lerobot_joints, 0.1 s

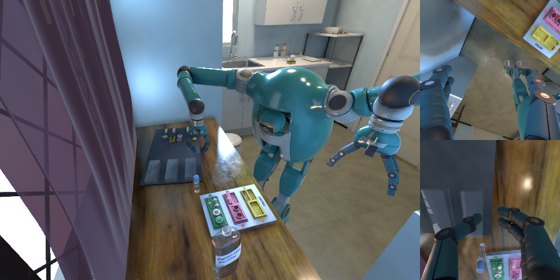R joints 92 80 -79 125 -93 76 100, 403 -238 104, 0 0 -100, -85 53 0, 27, tips 0 -23 146, 12 21 147, -12 21 147. L joints 55 124 -24 120 -58 87 -61, 341 398 302, 0 0 -100, 0 -100 0, 126, tips 0 75 145, 12 -74 147, -12 -74 147. Torso joints 430. Base. Camera 935 433 689, -57 -63 -53, -73 68 -2
{"right_j1.pos": 92.3, "right_j2.pos": 79.7, "right_j3.pos": -78.9, "right_j4.pos": 125.5, "right_j5.pos": -92.6, "right_j6.pos": 76.1, "right_j7.pos": 99.6, "right_grip.pos": 21, "right_thumb_x.pos": 0.0, "right_thumb_y.pos": -22.6, "right_thumb_z.pos": 145.6, "right_index_x.pos": 11.5, "right_index_y.pos": 21.4, "right_index_z.pos": 146.8, "right_middle_x.pos": -11.5, "right_middle_y.pos": 21.3, "right_middle_z.pos": 146.9, "left_j1.pos": 55.4, "left_j2.pos": 123.7, "left_j3.pos": -24.0, "left_j4.pos": 120.3, "left_j5.pos": -57.5, "left_j6.pos": 86.6, "left_j7.pos": -61.4, "left_grip.pos": 100, "left_thumb_x.pos": 0.0, "left_thumb_y.pos": 75.1, "left_thumb_z.pos": 145.4, "left_index_x.pos": 11.5, "left_index_y.pos": -74.1, "left_index_z.pos": 146.5, "left_middle_x.pos": -11.5, "left_middle_y.pos": -74.1, "left_middle_z.pos": 146.5, "t1.pos": 429.7, "forward.pos": 0.0, "left.pos": 0.0, "turn_left.pos": 0.0}

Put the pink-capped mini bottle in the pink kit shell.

{"right_j1.pos": 89.0, "right_j2.pos": 90.6, "right_j3.pos": -78.8, "right_j4.pos": 127.6, "right_j5.pos": -91.4, "right_j6.pos": 73.2, "right_j7.pos": 91.5, "right_grip.pos": 21, "right_thumb_x.pos": 0.0, "right_thumb_y.pos": -22.4, "right_thumb_z.pos": 145.6, "right_index_x.pos": 11.5, "right_index_y.pos": 21.7, "right_index_z.pos": 146.9, "right_middle_x.pos": -11.5, "right_middle_y.pos": 21.4, "right_middle_z.pos": 146.8, "left_j1.pos": 55.4, "left_j2.pos": 123.7, "left_j3.pos": -23.9, "left_j4.pos": 120.3, "left_j5.pos": -57.5, "left_j6.pos": 86.7, "left_j7.pos": -61.3, "left_grip.pos": 100, "left_thumb_x.pos": 0.0, "left_thumb_y.pos": 75.1, "left_thumb_z.pos": 145.5, "left_index_x.pos": 11.5, "left_index_y.pos": -74.1, "left_index_z.pos": 146.5, "left_middle_x.pos": -11.5, "left_middle_y.pos": -74.1, "left_middle_z.pos": 146.5, "t1.pos": 429.8, "forward.pos": 0.0, "left.pos": 0.0, "turn_left.pos": 0.0}
